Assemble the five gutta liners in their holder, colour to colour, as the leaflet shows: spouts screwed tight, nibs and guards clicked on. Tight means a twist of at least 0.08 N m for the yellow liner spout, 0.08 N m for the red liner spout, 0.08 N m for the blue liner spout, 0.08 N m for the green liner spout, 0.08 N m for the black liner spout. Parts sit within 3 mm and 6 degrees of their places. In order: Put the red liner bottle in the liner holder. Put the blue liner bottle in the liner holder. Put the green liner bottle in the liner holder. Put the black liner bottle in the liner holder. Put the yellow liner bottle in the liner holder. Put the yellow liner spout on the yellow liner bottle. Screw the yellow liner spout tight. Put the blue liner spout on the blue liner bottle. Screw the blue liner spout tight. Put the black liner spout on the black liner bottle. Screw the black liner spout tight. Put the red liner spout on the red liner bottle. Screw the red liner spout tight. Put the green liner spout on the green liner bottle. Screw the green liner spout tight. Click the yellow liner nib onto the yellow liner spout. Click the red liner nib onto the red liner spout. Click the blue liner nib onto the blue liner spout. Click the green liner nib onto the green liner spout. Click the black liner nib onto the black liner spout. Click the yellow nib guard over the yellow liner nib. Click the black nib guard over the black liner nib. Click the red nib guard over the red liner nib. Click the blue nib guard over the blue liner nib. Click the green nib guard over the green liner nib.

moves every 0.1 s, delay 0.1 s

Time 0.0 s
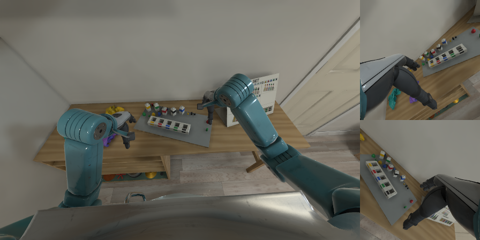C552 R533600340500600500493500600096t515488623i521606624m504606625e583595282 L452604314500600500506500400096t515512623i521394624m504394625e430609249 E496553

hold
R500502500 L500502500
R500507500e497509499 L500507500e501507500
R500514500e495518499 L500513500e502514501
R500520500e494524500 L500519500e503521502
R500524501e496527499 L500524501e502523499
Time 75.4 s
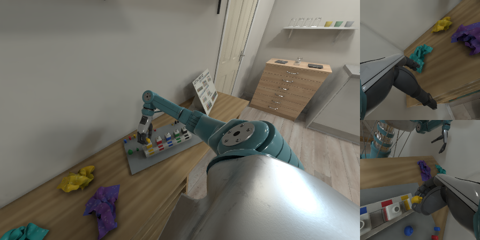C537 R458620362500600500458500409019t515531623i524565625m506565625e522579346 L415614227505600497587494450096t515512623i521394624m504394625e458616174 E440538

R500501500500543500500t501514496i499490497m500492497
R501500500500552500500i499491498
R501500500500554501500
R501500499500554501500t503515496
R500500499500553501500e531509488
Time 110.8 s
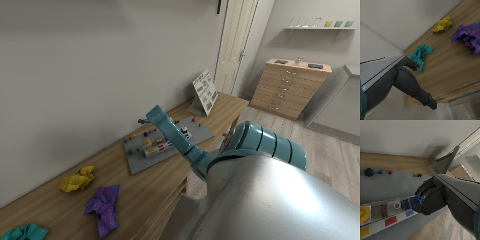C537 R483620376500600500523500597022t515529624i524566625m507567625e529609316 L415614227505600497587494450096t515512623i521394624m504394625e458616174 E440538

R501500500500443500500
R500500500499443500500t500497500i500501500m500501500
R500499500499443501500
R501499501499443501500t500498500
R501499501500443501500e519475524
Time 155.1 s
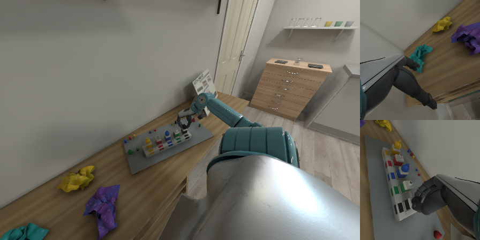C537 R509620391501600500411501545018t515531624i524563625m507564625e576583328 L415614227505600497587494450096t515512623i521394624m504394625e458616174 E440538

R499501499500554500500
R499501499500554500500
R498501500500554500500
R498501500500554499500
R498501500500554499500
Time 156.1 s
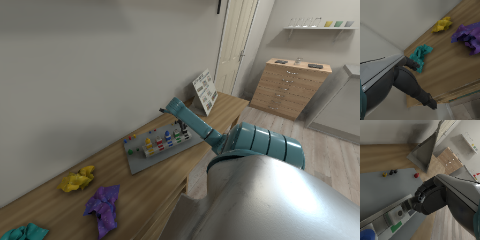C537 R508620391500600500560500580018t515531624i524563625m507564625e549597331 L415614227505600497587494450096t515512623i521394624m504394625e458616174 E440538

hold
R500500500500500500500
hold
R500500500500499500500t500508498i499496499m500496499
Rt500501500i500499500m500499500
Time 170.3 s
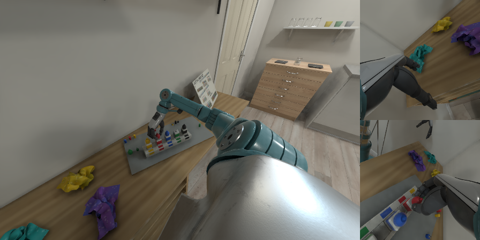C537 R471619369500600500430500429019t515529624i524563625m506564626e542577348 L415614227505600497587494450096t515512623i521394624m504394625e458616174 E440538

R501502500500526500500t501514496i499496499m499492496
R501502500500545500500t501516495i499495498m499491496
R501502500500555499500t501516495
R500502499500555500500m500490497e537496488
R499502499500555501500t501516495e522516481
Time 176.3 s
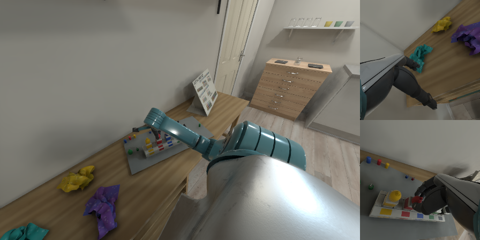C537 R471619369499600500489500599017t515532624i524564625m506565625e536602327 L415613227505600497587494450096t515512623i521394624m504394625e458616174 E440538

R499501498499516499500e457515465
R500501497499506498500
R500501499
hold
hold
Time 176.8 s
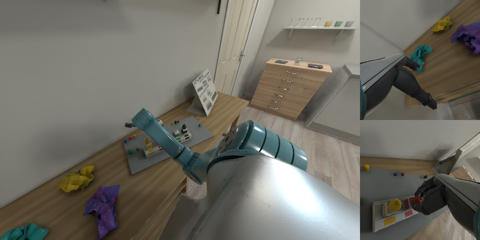C537 R471619369500600500529500596017t515532624i524563625m506565625e519608315 L415614227505600497587494450096t515512623i521394624m504394625e458616174 E440538

Rt503515495i498492497
Rt503513496i498492498m500493498
Rt501506498i499497499m500497499
R500500500500498500500t499500500i501500500m500501500
R500500500500496500500t499499500i501501500
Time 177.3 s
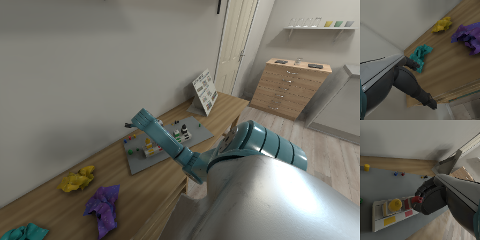C537 R471620369500600500528500596018t516531624i523564625m506564625e519608315 L415614227505600497587494450096t515512623i521394624m504394625e458616174 E440538

R500500500500494500500t499499500i500502500m500502500
R500500500500479500500t500498500i500502500m500502500
R500500500499460500500t500497500i500503500m500504500
R501500500500447500500m500503500
R501500500500444501500t500497500i500502500m500501500
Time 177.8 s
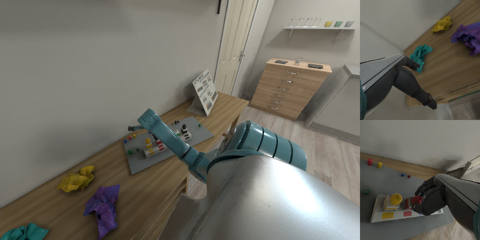C537 R471620369501600500497500600024t515528624i524567625m506568625e527609316 L415614227505600497587494450096t515512623i521394624m504394625e458616174 E440538

R501500500500443501500i500502500
R501499500499443501500t500498500m501500500
R501499501499443500500
R501499501500443501500m500501500
R500500501499444501500t500499500e506475527
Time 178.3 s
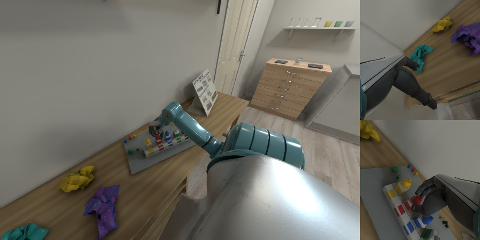C537 R471620369502600500414501550029t515525624i524569625m507569625e548602325 L415614227505600497587494450096t515512623i521394624m504394625e458616174 E440538

R500500502499444501500
R499499502499443501500
R500499502500443501500e470476527
R500499501500444500500
R499499500500444500500m500499500e460471524
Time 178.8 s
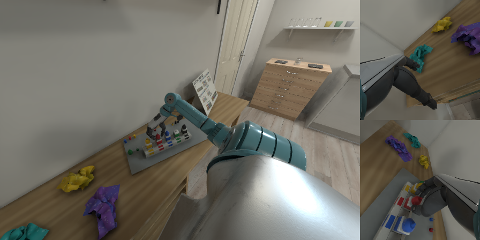C537 R471620369501600500407501462030t515524624i524570625m506570625e543589340 L415614227505600497587494450096t515512623i521394624m504394625e458616174 E440538

R500499501500460500500t501505500i499494500m500494500e473474518
R501499501500482500500t501511500i499489500m500489500
R501500500500497500500t500508500i500492500m500492500
Rt500504499i500499499m500499499
R500501500500504500500t501511496i499498498m500498497
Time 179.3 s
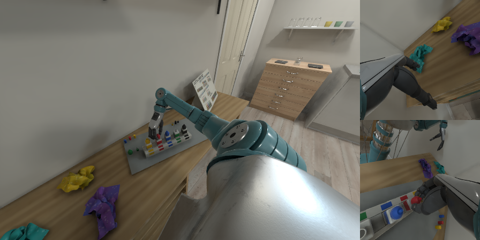C537 R471619369500600500450500413020t515528625i524563626m506563626e532580347 L415614227505600497587494450096t515512623i521394624m504394625e458616174 E440538

R500501500500507500500t502517494i498494497m500494496
R500500500500521500500
R500500500500538500500t501514496i499491498m500492497
R501500499500550500500
R501500499500553500500
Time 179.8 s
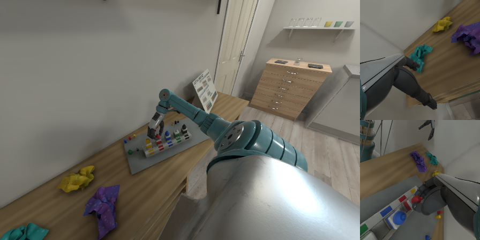C537 R471620369500600500427500432018t515531623i524564625m506565624e540582345 L415614227505600497587494450096t515512623i521394624m504394625e458616174 E440538

R500500499500554500500
R500501500500554501500e527515479
R500501499500554501500
R500500499500554500500t504515496i498493498e502523479
R499500499500554500500
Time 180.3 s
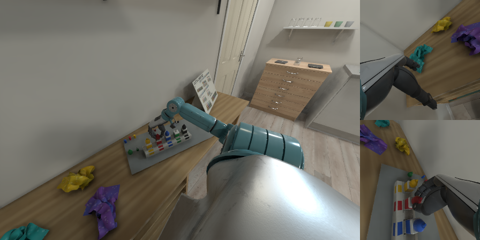C537 R471620369501600500402501521018t514531623i524563625m506564624e557589335 L415614228505600497587494450096t515512623i521394624m504394625e458616174 E440538

R499501500500554500500
R499501500500554500500
R499501500500554500500
R499501499500554499500
R499501499500554499500
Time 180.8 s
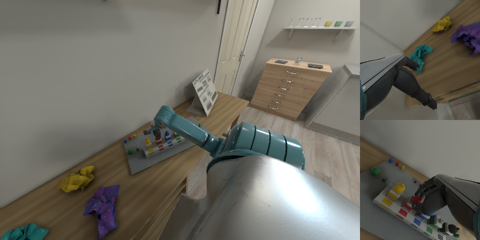C537 R471620369499600500462500592018t515531624i523564625m506564624e545601327 L415614227505600497587494450096t515512623i521394624m504394625e458616174 E440538

R498500499500544499500e451509489
R498499500500530499500e449514473
R499500499500516499500e459513468
R500501498499507498500
R500501499
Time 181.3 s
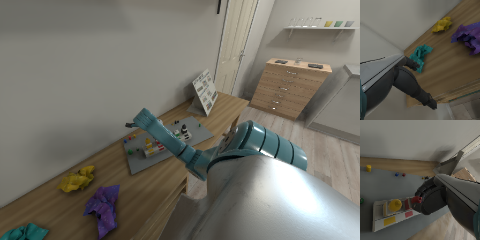C537 R471620369499600500527500596018t515531624i523564625m506564624e521608316 L415614227505600497587494450096t515512623i521394624m504394625e458616174 E440538

R500501500500500499500
hold
hold
R500500500500499500500t501508498i500496499m500496499
R500500500500497500500t499500500i500499500m500499500
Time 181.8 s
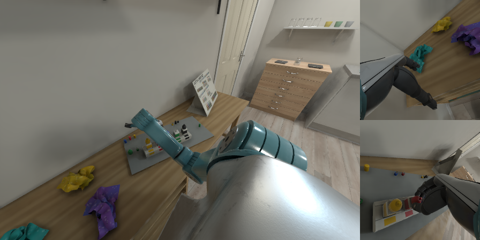C537 R471620369500600500529500596018t515531624i523564625m506564624e519608315 L415614227505600497587494450096t515512623i521394624m504394625e458616174 E440538

R500500500500495500500t500499500i500501500m500501500
R500500499500491500500t500499500i499502500m500502500
R500501500500474500500t500499500i500503500m500503500
R501501500500455500500t500498500i500503500m500503500
R502500500500445500500t500497500i500503500m500503500
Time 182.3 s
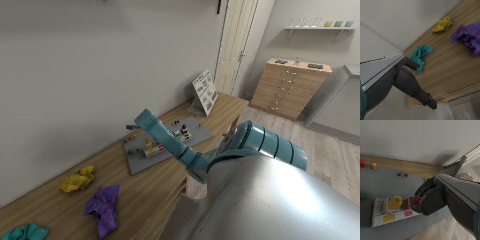C537 R471620369501600500510500599023t515529624i523566625m506567625e524609316 L415614227505600497587494450096t515512623i521394624m504394625e458616174 E440538

R501499500500443500500t500497500m500501500
R500499501499443501500
R500500501499443501500t500498500
R501499501499443501500m500501500
R501499501500444501500e515476527
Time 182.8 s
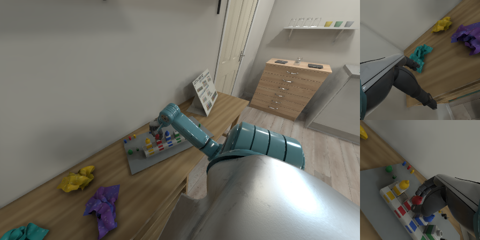C537 R471620369502600500422501562028t515525624i523569625m506569625e546603324 L415614227505600497587494450096t515512623i521394624m504394625e458616174 E440538

R500499501500444501500
R499499501499443501500e488476528
R500499502499443501500
R500499502499443501500
R500499501500444500500
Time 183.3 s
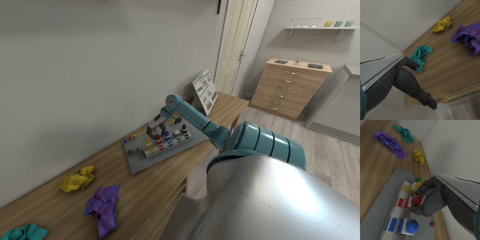C537 R471620369500600501406501466030t515524624i523569625m506570625e546590338 L415614227505600497587494450096t515512623i521394624m504394625e458616174 E440538

R499499501500447500500t500502500i501497500m500498500e460474521
R499499501500466500500t500508500i501492500m500492500e475479514
R500499501t500506500i500494500m500494500
Rt501505499i499498499m500498499e503495502
R501500500500502500500t501511497i499496498m500497498
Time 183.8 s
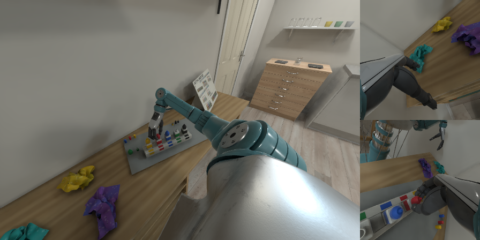C537 R471620369500600500450500413021t515529624i524564626m506565625e532580347 L415614227505600497587494450096t515512623i521394624m504394625e458616174 E440538

R500500500500505500500t502517494i499493497m500494497
R500501500500510500500t501516495i499492498
R500501500500526500500i499491498m499493498
R500501500500543500500
R501500499500552500500t502514496
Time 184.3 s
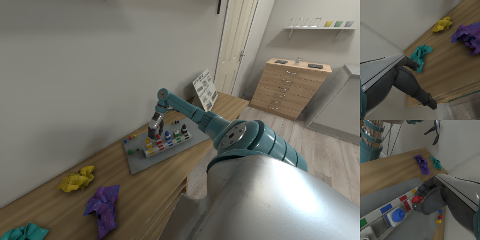C537 R471620369500600500435500424018t515532623i524564625m507565624e537581346 L415614227505600497587494450096t515512623i521394624m504394625e458616174 E440538

R501500499500554500500
R500500499500554501500
R500500499501553501500
R500500499500553500500
R500500499500554500500e500522482
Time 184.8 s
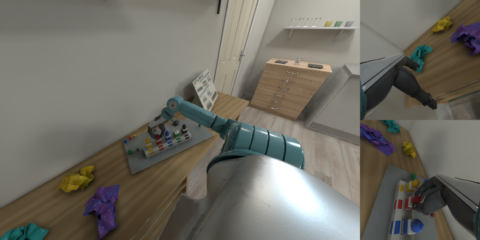C537 R471620369501600500400501508017t514531623i524563625m506564624e558585339 L415614227505600497587494450096t515512623i521394624m504394625e458616174 E440538

R499501500500554501500
R499501500501554500500
R499500500500554500500
R499500500500555500500
R499500500500555499500
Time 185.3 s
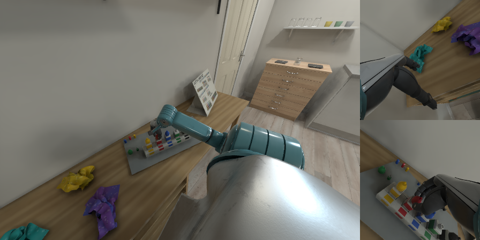C537 R471620369500600500449500586017t514531624i524563625m506564624e550597331 L415614227505600497587494450096t515512623i521394624m504394625e458616174 E440538

R499500499500552499500
R498499500501540499500e445518476
R498499499500526499500e443523457
R500501497499514499500e459516463
R500502497499505498500
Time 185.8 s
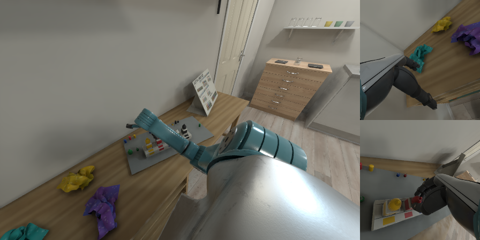C537 R471619369499600500524500597017t515531624i524563625m506564625e523607319 L415613227505600497587494450096t515512623i521394624m504394625e458616174 E440538

hold
hold
hold
R500500500
Rt501511497i499494498m500495498
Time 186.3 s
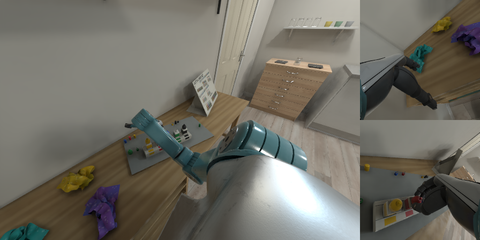C537 R471620369500600500528500596017t515531624i524563625m506564625e519608315 L415614227505600497587494450096t515512623i521394624m504394625e458616174 E440538

R500500500500499500500t500504499i499498499m500498499
R500500500500498500500t500499500i500501500m500501500
R500500500500496500500t500499500i500501500
R500500500500491500500t500498500i500502500m500502500
R501500500500473500500t500498500i500502500m500503500
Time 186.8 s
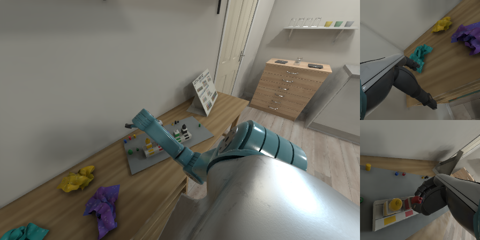C537 R471620369500600500526500596020t514530624i524565625m506565625e520608315 L415614227505600497587494450096t515512623i521394624m504394625e458616174 E440538

R501500500500455500500t500497500i500503500m500504500
R501500500500445500500t500497500i500503500
R501500500500443500500t500497500i500503500m500501500
R501500500499443501500t501498500
R501499500499443501500
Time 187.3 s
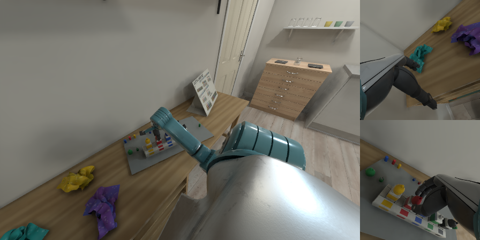C537 R471620369502600500453500588028t514526624i524569625m506569625e539607319 L415614227505600497587494450096t515512623i521394624m504394625e458616174 E440538

R501499501499443501500m501500500
R500499501500444501500t500499500e514475527
R500500502499444501500
R500499502499443501500e488476529
R500499502499443501500
